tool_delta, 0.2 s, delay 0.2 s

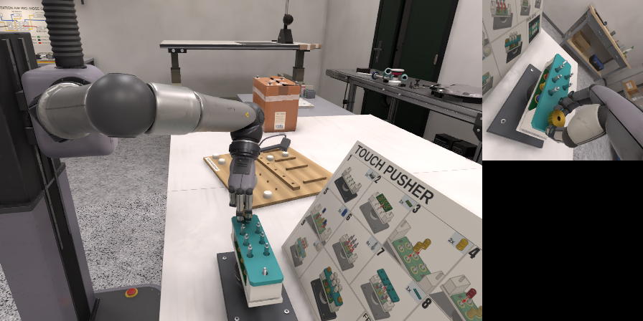R 15 354 547, 0 100 0, -16 0 -99, 21, tips 12 22 104, 19 56 105, 6 56 105, -8 36 46. Base. Camera 1220, 1 39 92, 100 -2 0

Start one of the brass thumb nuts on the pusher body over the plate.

R500500501500500500510t500495500i500505500m500505500r500500500 B500500500
